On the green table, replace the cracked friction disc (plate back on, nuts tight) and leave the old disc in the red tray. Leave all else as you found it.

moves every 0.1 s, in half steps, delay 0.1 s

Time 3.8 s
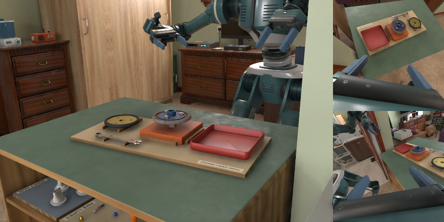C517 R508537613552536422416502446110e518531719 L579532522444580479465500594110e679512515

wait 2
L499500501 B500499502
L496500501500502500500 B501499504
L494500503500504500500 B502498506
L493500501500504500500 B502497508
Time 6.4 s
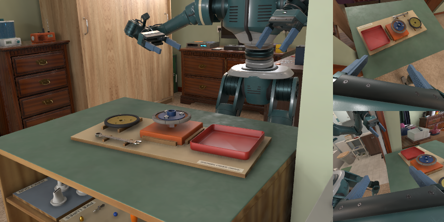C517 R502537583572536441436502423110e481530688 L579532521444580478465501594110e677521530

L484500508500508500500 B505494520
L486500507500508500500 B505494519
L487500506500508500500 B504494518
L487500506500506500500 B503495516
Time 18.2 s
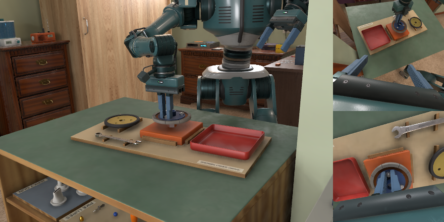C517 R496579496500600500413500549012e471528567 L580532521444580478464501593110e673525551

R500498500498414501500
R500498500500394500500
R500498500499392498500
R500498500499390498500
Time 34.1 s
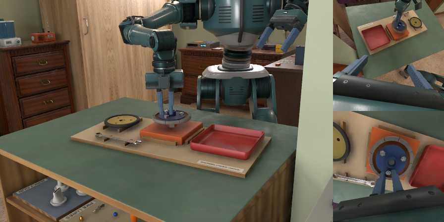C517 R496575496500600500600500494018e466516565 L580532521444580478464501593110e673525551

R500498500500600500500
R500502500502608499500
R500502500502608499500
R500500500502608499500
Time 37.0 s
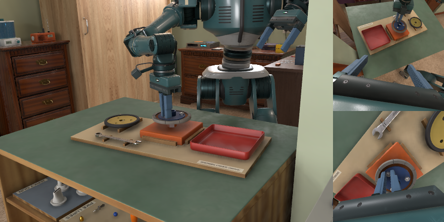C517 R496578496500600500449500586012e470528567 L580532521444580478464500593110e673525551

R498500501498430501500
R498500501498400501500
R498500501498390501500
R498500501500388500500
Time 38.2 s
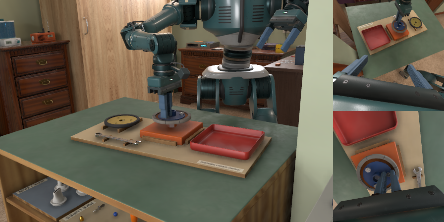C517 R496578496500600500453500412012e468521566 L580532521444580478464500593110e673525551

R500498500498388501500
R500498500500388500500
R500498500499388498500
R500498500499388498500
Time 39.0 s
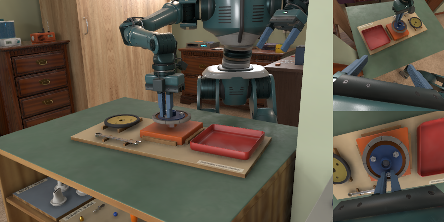C517 R496578496500600500593500462012e466517566 L580532521444580478464501593110e673525551

R500498500500458500500
hold
hold
R500498500500500500510
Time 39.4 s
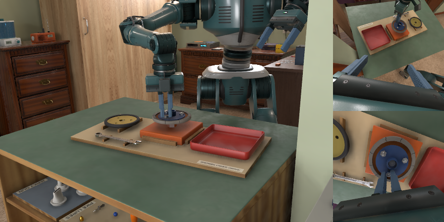C517 R496578496500600500600500501012e467516565 L580532521444580478464500593110e673525551

R500498500500500500506
hold
hold
R500500500500502500500
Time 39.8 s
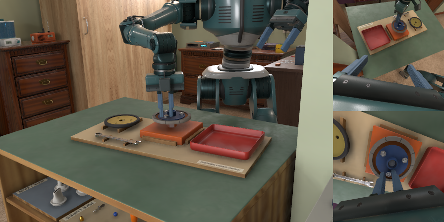C517 R496577496500600500600500501018e466516565 L580532521444580478464501593110e673525551

R500488500500508500500
R500476500500520500500
R500482500500554500500
R501494502500590500500e499510505
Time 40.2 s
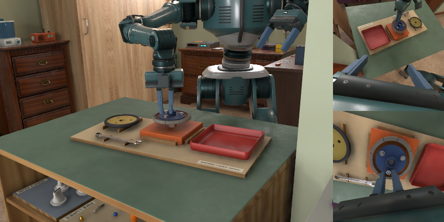C517 R496574496500600500599500489018e466515565 L580532521444580478464501593110e673525551

R501500502500606500500
R500500500502608499500
R500500500502608499500
R500500500500608500500
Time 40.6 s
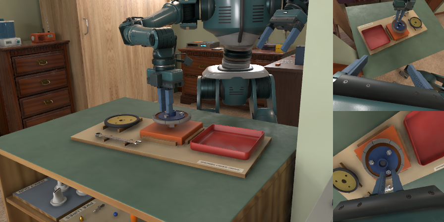C517 R496574496500600500563500422018e466517566 L580532521444580478464500593110e673525551

R500502500500608500500
R500502500500608500500
R500500500502608499500
R500500500502608499500
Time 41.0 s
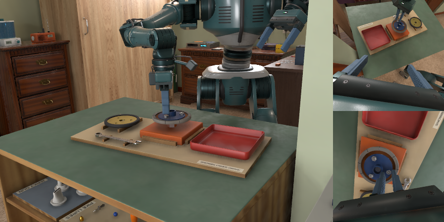C517 R496574496500600500488500401018e467519566 L580532521444580478464501593110e673525551

R500500500501608502500
R500500500501608502500
R500500500500608500500
R500500500500608500500
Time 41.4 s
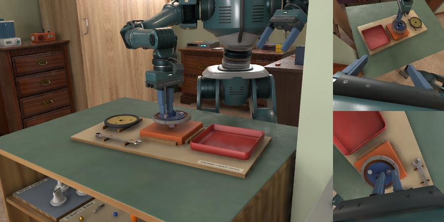C517 R496574496500600500420500441018e467520566 L580532521444580478464501593110e673525551

R500500500502608499500
R500500500502608499500e507516500
R500502500501608502500
R500500500501608502500
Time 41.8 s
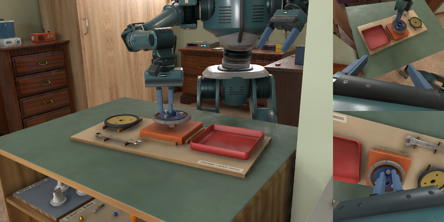C517 R496574496500600500402500517018e468523566 L580532521444580478464501593110e673525551

R500500500500608500500
R500502500500602500500
R501514502500572500500
R500524500500538500500
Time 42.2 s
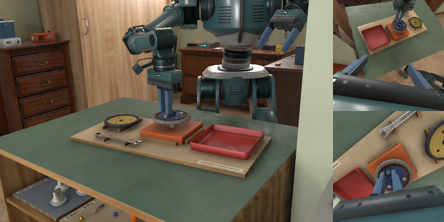C517 R496574496500600500440500580018e469526567 L580532521444580478464501593110e673525551

R500518500
hold
R500500500500500500500
R500500500500500500489
R500500500
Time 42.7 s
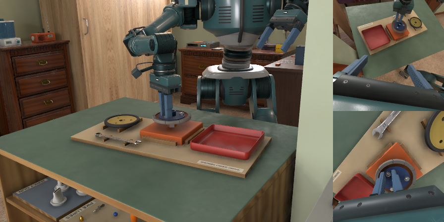C517 R496577496500600500449500586018e470527567 L580532521444580478464501593110e673525551

hold
hold
R498500501502492499500
R498500501500454500500
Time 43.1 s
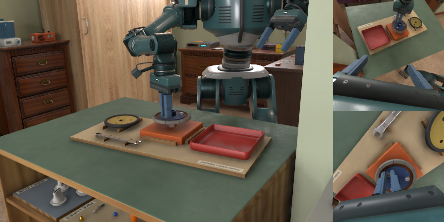C517 R496577496500600499449501586012e470527567 L580532521444580478464500593110e673525551

R498500501500412500500
R498500501500392500500
R498500501498388501500
R500500500498388501500
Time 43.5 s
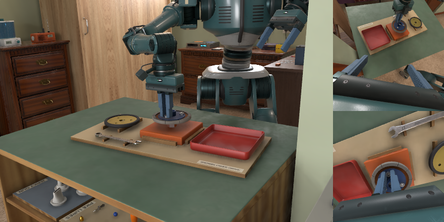C517 R496577496500600500412500547012e469525567 L580532521444580478464501593110e673525551

R500500500500388500500
R500500500500388500500
R500500500499388498500
R500500500499388498500
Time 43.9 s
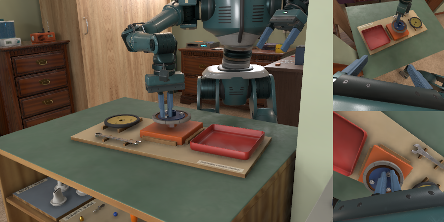C517 R496577496500600500406500466012e468523566 L580532521444580478464501593110e673525551

R500500500498386501500
R500500500498386501500
R500498500500388500500
R500498500500388500500
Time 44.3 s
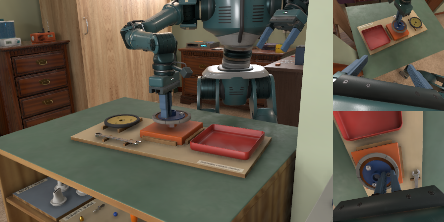C517 R496577496500600500463500407012e467520566 L580532521444580478464501593110e673525551

R500498500499388498500
R500498500499388498500
R500498500498388501500
R500498500498388501500
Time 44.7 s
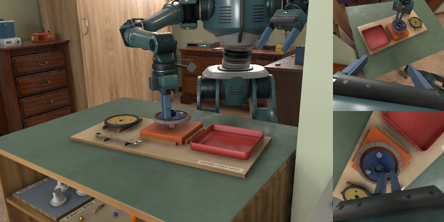C517 R496577496500600500544500410012e467518566 L580532521444580478464500593110e673525551

R500498500500388500500
R500498500500388500500
R500498500498396501500
R500498500499434498500
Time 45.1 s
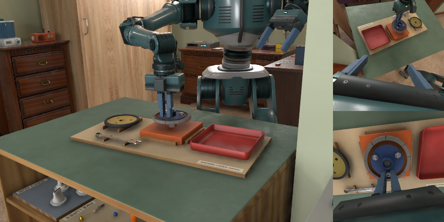C517 R496577496500600500596500472012e466517565 L580532521444580478464501593110e673525551

hold
R500498500500496500500
hold
R500498500500500500510
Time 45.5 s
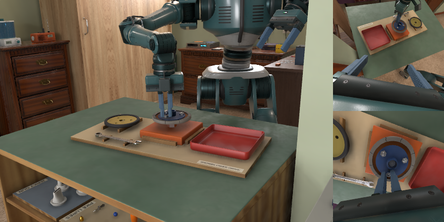C517 R496577496500600500600500502012e466516565 L580532521444580478464500593110e673525551

R500498500500500500506
hold
hold
R500500500500502500500
R500490500500508500500
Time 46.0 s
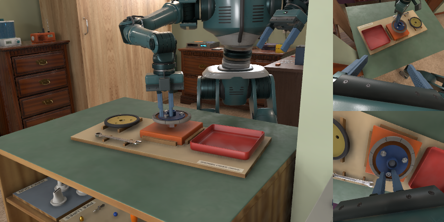C517 R496577496500600500600500502018e466516565 L580532521444580478464501593110e673525551

R500478500500522500500
R500482500500556500500
R500494500500588500500
R500500500502604499500
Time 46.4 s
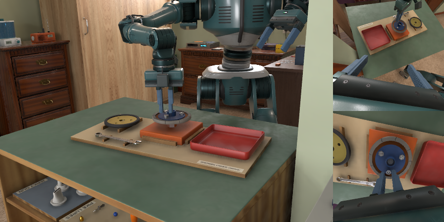C517 R496574496500600500598500480018e466515566 L580532521444580478464501593110e673525551

R500500500502608499500
R501500502501610502500
R501500502501608502500e504514502
R500502500502608499500
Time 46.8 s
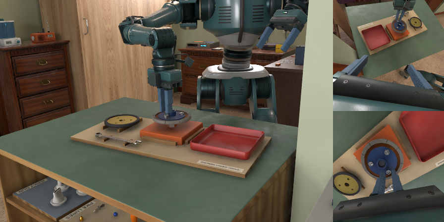C517 R496574496500600500555500416018e466516566 L580532521444580478464501593110e673525551

R499502498502608499500
R500500500500608500500
R500500500500608500500
R498500501500608500500
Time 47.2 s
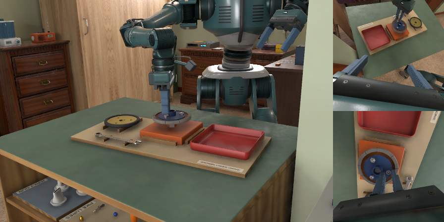C517 R496574496500600500478500403018e467519566 L580532521444580478464501593110e673525551

R500500500501608502500
R500500500501608502500
R500500500500608500500
R500500500502608499500
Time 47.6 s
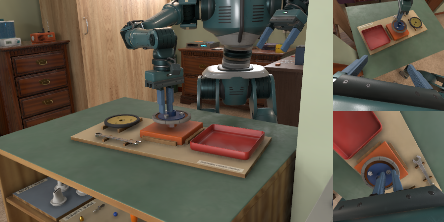C517 R496574496499600500414499449018e467521566 L580532521444580478464501593110e673525551

R500500500502608499500
R500500500500608500500
R500500500500608500500
R501502502500610500500
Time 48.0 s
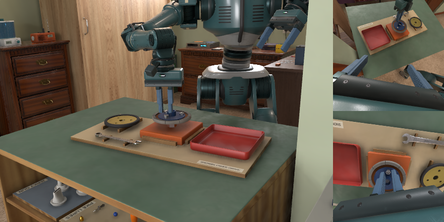C517 R495574496500600500404500527018e468523566 L580532521444580478464500593110e673525551

R500504500503602501500
R500512500503570501500
R500522500500536500500
R500518500500514500500
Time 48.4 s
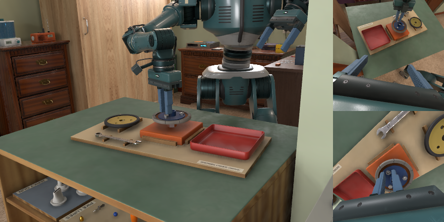C517 R496575496500600500444500583018e469525567 L580532521444580478464501593110e673525551

R500506500500504500500
hold
R500500500500500500489
hold
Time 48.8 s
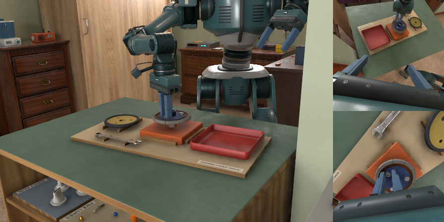C517 R496577496500600500449500586018e469526567 L580532521444580478464501593110e673525551

hold
hold
R499498503500492500500
R499498503500452500500
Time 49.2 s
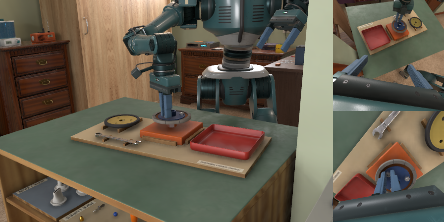C517 R496577496500600500449500586012e470526567 L580532521444580478464500593110e673525551

R498498501500412500500
R498498501498392501500
R498498501498388501500
R498498501500386500500
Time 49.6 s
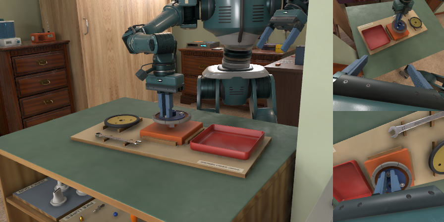C517 R496577496500600500412500547012e469524567 L580532521444580478464500593110e673525551

R498498501500386500500
R498498501498388501500
R498498501498388501500
R500498500500386500500
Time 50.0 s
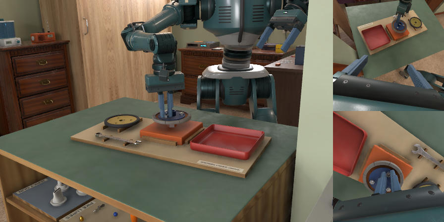C517 R496577496500600500406500466012e468522566 L580532521444580478464500593110e673525551

R500498500500386500500
R498498501500388500500
R498498501500388500500
R500498500497388499500
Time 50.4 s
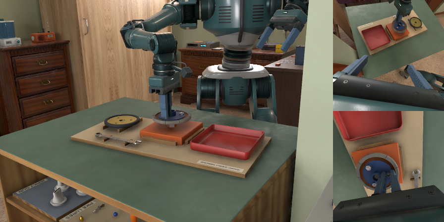C517 R496577496500600500463500407012e467520566 L580532521444580478464500593110e673525551

R500498500497388499500
R500498500498388501500
R500498500500388500500
R500498500500388500500
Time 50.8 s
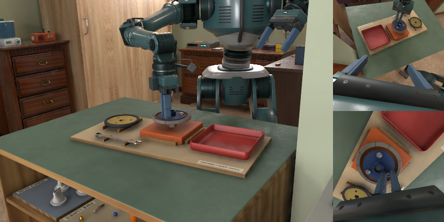C517 R496577496500600500544500410012e467518566 L580532521444580478464501593110e673525551

R500498500498388501500
R500498500498388501500
R500498500500394500500
R500498500500432500500
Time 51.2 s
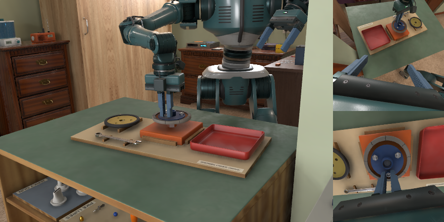C517 R496577496500600500596500472012e466516565 L580532521444580478464501593110e673525551

hold
hold
hold
R500498500500500500510
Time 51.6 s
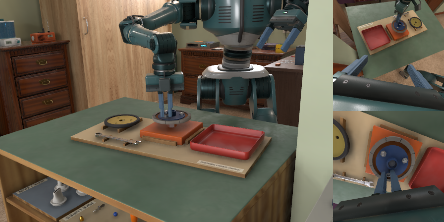C517 R496577496500600500600500501012e466516565 L580532521444580478464500593110e673525551

R500498500500500500506
hold
hold
R500494500500504500500
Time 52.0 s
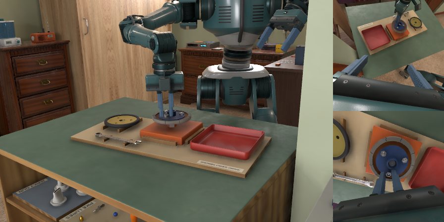C517 R496577496500600500600500501018e466516565 L580532521444580478464501593110e673525551

R500482500500512500500
R500480500500538500500
R500490500500574500500
R500498500500598500500e500514504
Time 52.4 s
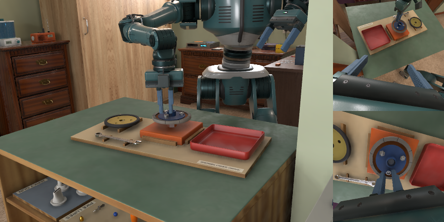C517 R496574496500600500599500488018e466515565 L580532521444580478464501593110e673525551

R500500500502606499500
R500502500502608499500
R500502500500610500500
R501500502500608500500
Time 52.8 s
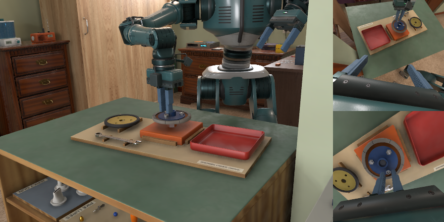C517 R496574496500600500563500423018e466517566 L580532521444580478464500593110e673525551

R500500500500608500500
R498500501502608499500
R500500500502608499500
R500500500501608502500
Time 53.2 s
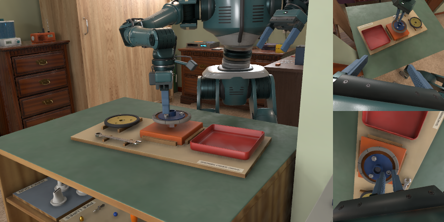C517 R496574496500600500487500401018e466519566 L580532521444580478464501593110e673525551

R500500500501608502500
R500500500500608500500
R500502500502608499500
R500500500502608499500
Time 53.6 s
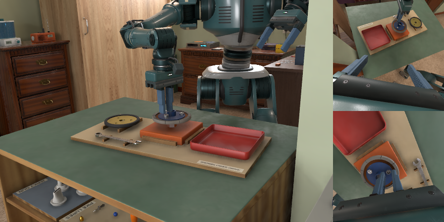C517 R496574496500600500420500441018e467520566 L580532521444580478464501593110e673525551

R500500500500608500500
R501500502500608500500
R501500502503608501500
R500500500501610502500
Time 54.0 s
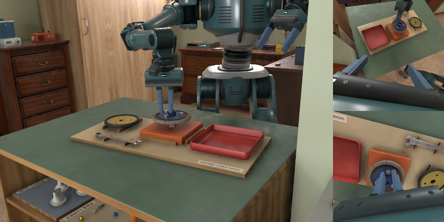C517 R496574497500600500401500517018e468522567 L580532521444580478464501593110e673525551

R500502500500608500500
R500506500500588500500
R500518500500552500500
R500520500500524500500
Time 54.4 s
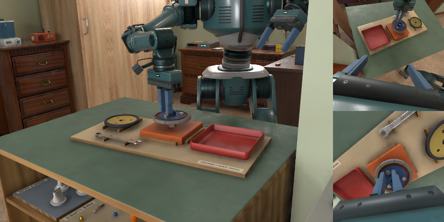C517 R496574497500600500440500580018e469525567 L580532521444580478464501593110e673525551

hold
hold
R500500500500500500489
hold
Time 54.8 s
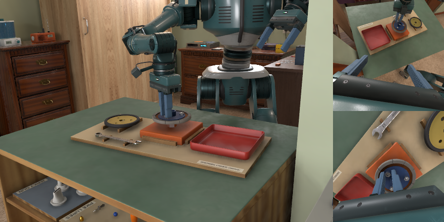C517 R496577497500600500449500586018e469526567 L580532521444580478464501593110e673525551

hold
hold
R498500501500494500500
R498498501500464500500
